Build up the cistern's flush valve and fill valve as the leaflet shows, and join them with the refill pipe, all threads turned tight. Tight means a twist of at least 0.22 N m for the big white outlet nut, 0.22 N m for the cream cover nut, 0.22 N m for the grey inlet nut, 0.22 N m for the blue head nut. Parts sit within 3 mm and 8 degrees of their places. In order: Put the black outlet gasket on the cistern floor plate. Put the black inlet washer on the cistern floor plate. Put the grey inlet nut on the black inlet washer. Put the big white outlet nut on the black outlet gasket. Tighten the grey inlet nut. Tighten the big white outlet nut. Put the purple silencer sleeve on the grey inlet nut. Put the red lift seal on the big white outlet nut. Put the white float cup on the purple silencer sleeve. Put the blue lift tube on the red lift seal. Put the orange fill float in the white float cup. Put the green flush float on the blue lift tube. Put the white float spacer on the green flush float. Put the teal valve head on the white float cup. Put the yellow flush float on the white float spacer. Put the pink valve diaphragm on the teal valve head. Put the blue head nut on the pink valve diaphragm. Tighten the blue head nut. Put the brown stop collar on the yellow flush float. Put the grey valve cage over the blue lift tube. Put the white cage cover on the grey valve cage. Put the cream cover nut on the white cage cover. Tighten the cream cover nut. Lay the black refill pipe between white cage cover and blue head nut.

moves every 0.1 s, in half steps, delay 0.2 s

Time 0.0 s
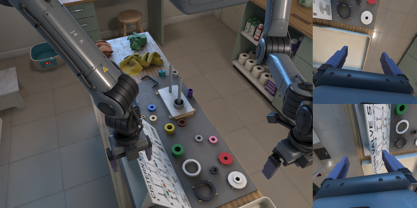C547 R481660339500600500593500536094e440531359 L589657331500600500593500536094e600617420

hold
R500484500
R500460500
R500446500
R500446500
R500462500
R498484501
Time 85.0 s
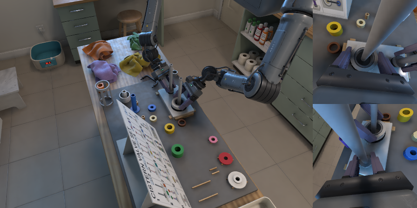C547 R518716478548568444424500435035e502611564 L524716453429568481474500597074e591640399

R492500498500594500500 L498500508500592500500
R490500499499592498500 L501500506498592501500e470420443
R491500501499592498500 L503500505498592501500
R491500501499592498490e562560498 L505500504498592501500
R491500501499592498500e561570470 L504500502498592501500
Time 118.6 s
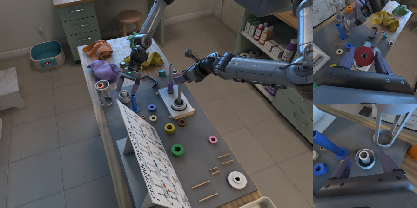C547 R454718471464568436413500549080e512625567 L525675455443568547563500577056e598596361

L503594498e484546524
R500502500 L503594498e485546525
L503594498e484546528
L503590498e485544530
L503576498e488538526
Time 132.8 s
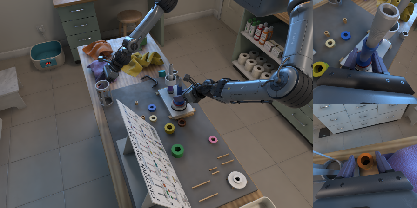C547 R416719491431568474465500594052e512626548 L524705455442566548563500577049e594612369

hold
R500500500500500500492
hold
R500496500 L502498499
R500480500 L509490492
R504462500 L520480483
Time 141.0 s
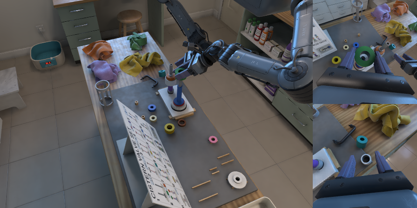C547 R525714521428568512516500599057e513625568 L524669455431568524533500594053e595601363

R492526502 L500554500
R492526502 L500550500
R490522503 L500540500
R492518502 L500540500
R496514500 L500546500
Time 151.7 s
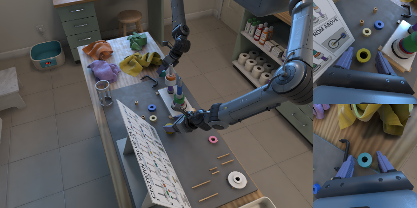C547 R504722524447585508551524582064e526625597 L514714418444568546563500577065e593605365

R499504498
hold
hold
R500500500500498500469
hold
hold
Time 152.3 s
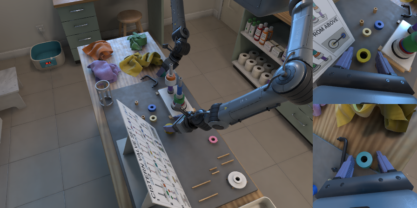C547 R504724524447585508551524582064e527627594 L514714418444568546563500577065e593605365

hold
hold
hold
hold
hold
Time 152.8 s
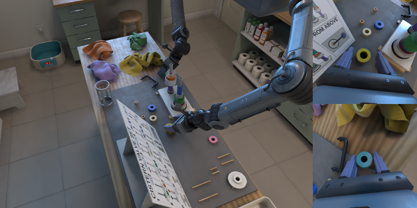C547 R504725524447585507550524583042e526627594 L514714418444568546563500577065e593605365

R500496500
R500480500500500500490
R501460497500498500500
R500436481503490505500
R502418464507480512500
R501410451509472515500
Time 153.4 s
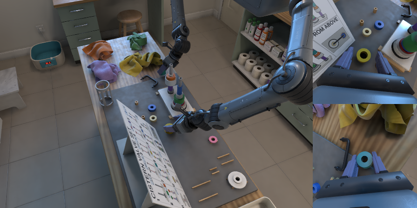C547 R504720523447585507550524583041e526625596 L514714418444568546563500577065e593605365

R500408446511468514500
R501410443511468514500
R500410442510470513500
R497408441510472513500
R498412443511472510500
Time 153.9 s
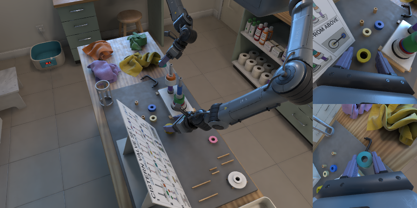C547 R504695510436577498523522595041e512615589 L514714418444568546563500577065e593605365

R502420441511470510500
R508430444511470510500
R516444446511468510500
R526462450512468509500
R532478453512470509500
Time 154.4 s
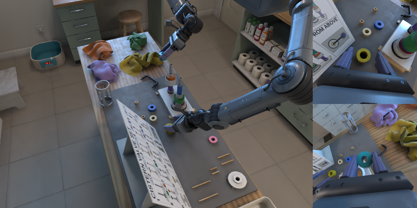C547 R505672494431571487493512599041e511616585 L514714418444568546563500577065e593605365

R537494452511470507500
R529508459507480503500
R516514469503490501500
R507512484
hold
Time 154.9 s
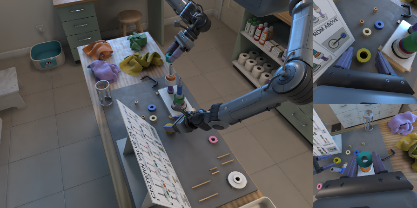C547 R513667481431568475467501594041e508618573 L514714418444568546563500577065e593605365

R500502500
hold
hold
hold
R501508502 L498508501500500500497
R503516501 L495516503
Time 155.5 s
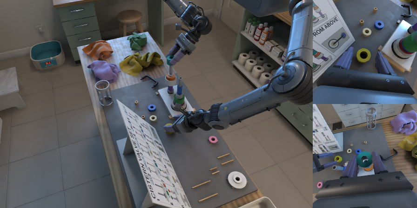C547 R514669479432568474465501594041e508618571 L514714418444568546563500577065e593605365

R502520499 L494522506
R502528499 L493524504
R502546499 L491524505
R500562500 L493524504
R500554500502500499500 L496520505
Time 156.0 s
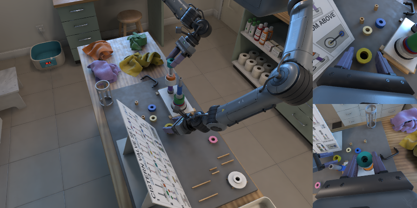C547 R515674479432568474465501594041e506617568 L512718419444568546564500577062e591608368

R500540500 L497514502
R501522502
hold
R500500500
hold
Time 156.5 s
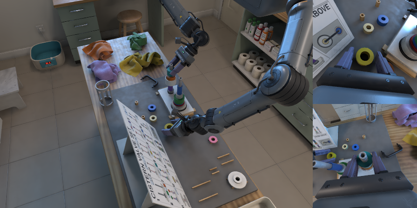C547 R515686479432568474465500594041e504614561 L511723420444568546563500577062e589612371

R500500500500500500512 L500500500500500500477
hold
hold
hold
hold
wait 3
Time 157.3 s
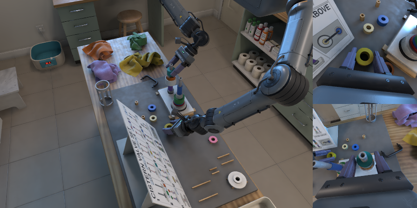C547 R515686479432568475465500594053e504615561 L511723420444568546563500577047e589612371

R503498501 L500498500
R515488505 L500484500500500500490
R524476509 L500468500
R524466509 L504450507e507464477
R516464504 L505436513e510456473
R490464492e504502514 L507426519
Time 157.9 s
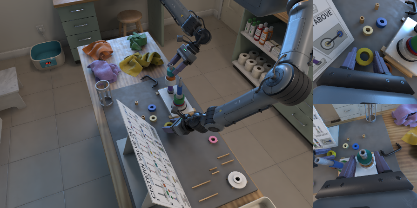C547 R518683480432569474465500594053e504615562 L511719420444568546563500577046e590609369

R464466479500498500500e503498521 L508422525
R443470476498492501500e502494531 L508420528
R434478479498484501500e499484540 L510422532
R430484488500476500500e490464546 L512424535
R433492498500472500500e476438542 L513424537
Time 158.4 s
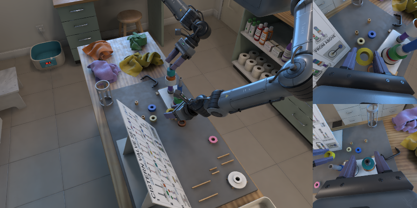C547 R512674477432568473463500593053e506617569 L513699426444569546563500577046e595597362

R444506503500468500500e462406523 L514426538
R452522506500468500500e461400512 L516430542
R454536513500468500500e478424513 L516434546
R458548516500466500500e495460522 L517442548
R459560520500462500500e511494538 L518456550
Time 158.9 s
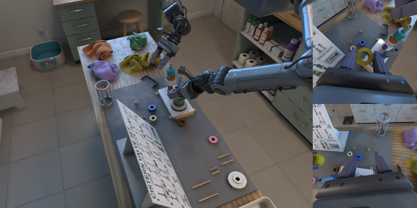C547 R495674476442568456439500579053e499598577 L517678436443568546563500577046e600587358

R459570520500460500500e521520543 L517470548
R464570522500462500500e521528532 L517486548
R472564519499466498500e512520512 L518500545
R479548515499476498500e503510498 L514510536
R487532510500484500500 L509514523
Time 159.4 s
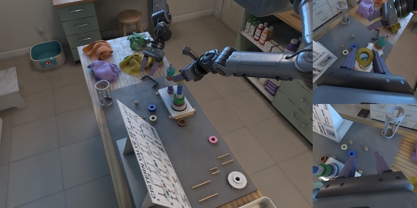C547 R484691481461568438415499553053e502596586 L522667450444568546563500577046e597586358

R495516503 L503510510
L502504503
L500500500
hold
hold
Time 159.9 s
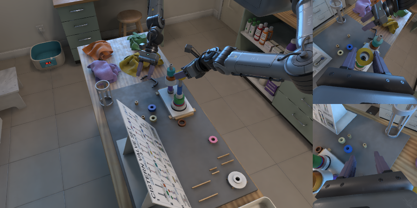C547 R480698484470568434409500541053e502598585 L524669456444568546563500577046e594589360

hold
R499500498
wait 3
L500510500
L499522498
L500538500
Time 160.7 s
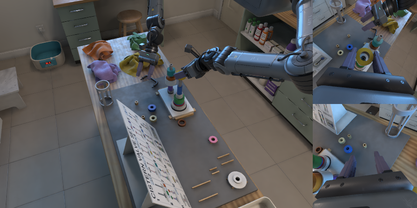C547 R480698483469568434409500542053e502598585 L524669455444568546563500577046e594589360

L501548502
L500548500501500502500
L499542498
L500536500500500500500
L500534500
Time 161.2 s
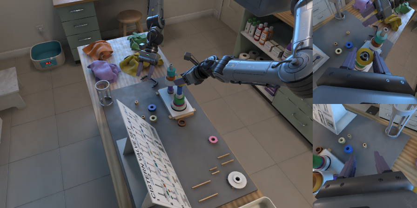C547 R480698483469568434409500542053e502598585 L524680455443568547564500577046e593595362

L500542500
L500550500
L503546501
L500532500e489514509
L499516498
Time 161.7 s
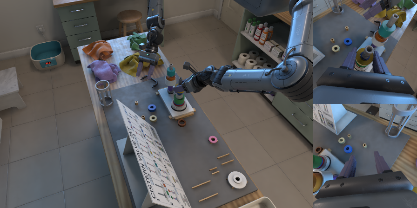C547 R480698483469568434409500542053e502598585 L524691455443568547564500577046e591602365

hold
hold
hold
L502502499500500500514
hold
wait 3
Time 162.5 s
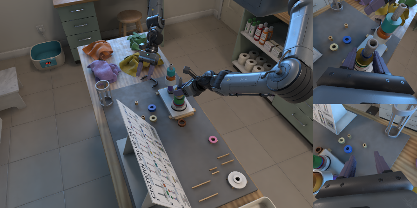C547 R480698483469568434409500542053e502598585 L524695455443568547564500577046e590604366

hold
L507490496
L520478486
L532474472
L541476459
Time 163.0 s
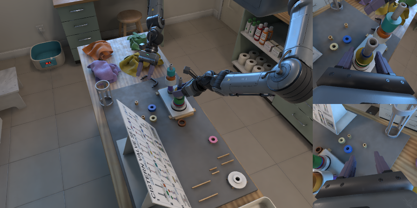C547 R480698483469568434409500542053e502598585 L525695455443568547564500577060e591603366

L545490447
L550510435500498500500e581486479
L555526428500494500500
L558534421500490500500
L556536418500484500500
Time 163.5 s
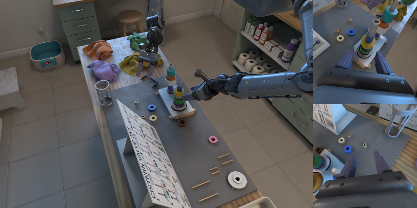C547 R480698483469568434409500542053e502598585 L536691442443568546563500578060e607597359

L557538417500478500500e572498499
L560540417500470500500e564500501
L560538417500462500500
L552536420500460500500
L548536429500460500500
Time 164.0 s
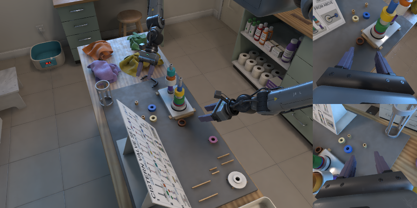C547 R480699483470568434409500542053e502598585 L553702419436568535548500588060e627595358

L534534447500466500500
L513532471500480500500
L500522488498490501500
L498510497
R502500499
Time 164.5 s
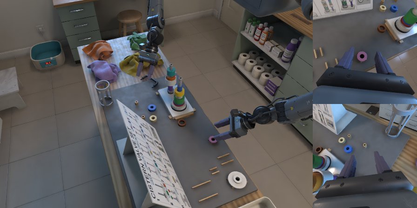C547 R480698483469568434409500542053e502598585 L563711403428568514518499598060e631599359

hold
hold
L496510500
L491522501
L489532502
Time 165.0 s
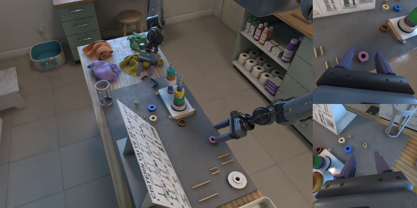C547 R480698483469568434409500542053e502598585 L563713402428568512516500599060e631601360

L489534502
L491530501
L493522500
L496510500
hold
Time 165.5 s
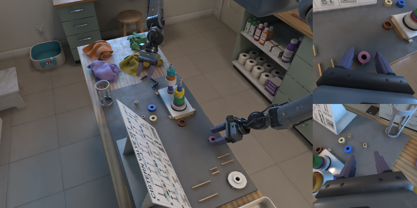C547 R480698483469568434409500542053e502598585 L560720402428568512516500599060e627607362

hold
hold
L500500500502500499469
hold
hold
hold
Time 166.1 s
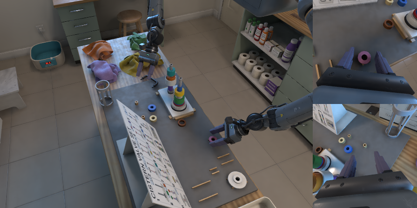C547 R480698483469568434409500542053e502598585 L560722403428568512516500599060e626608362

hold
hold
hold
hold
L500490500
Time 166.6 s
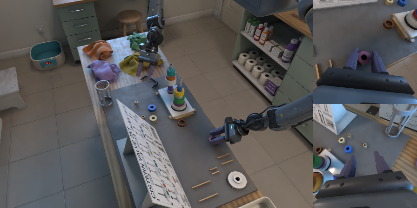C547 R480698483469568434409500542053e502598585 L560722403428568512516499599037e626608362

L499472503500500500490
L493456516e504472488
L486448539500504500500
L476446561
L470446579500506500500
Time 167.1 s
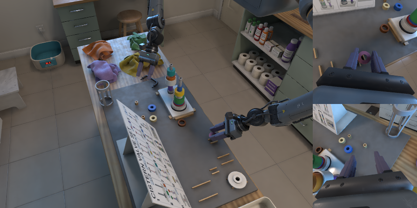C547 R480698483469568434409500542053e502598585 L559715405428568512517500599037e627604361

L469448589500506500500
L470448590500506500500
L470450590500506500500
L473450591501506502500e460530515
L474450593501504502500
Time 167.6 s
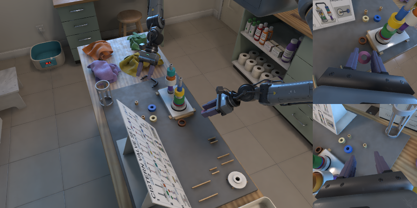C547 R480698483469568434409500542053e502598585 L551700428429569516522500598037e624605361

L473450591500504500500
L472450589500504500500
L465448586500506500500
L455450581500506500500e431532532
L445452572500504500500
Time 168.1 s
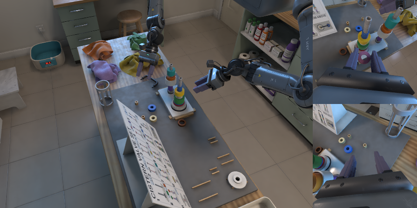C547 R480698483469568434409500542053e502598585 L543686453430568519526500596037e612615366

L434452565500504500500
L426452559500506500500
L425458550500506500500
L430470542502504499500
L444486538502504499500
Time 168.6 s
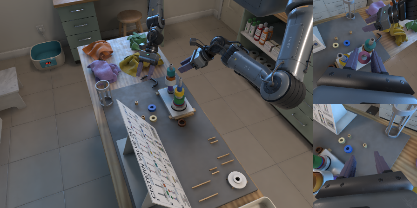C547 R480698483469568434409500542053e502598585 L525672472430568523531500595037e593620375

L465502531
L482508520
hold
hold
L502502499
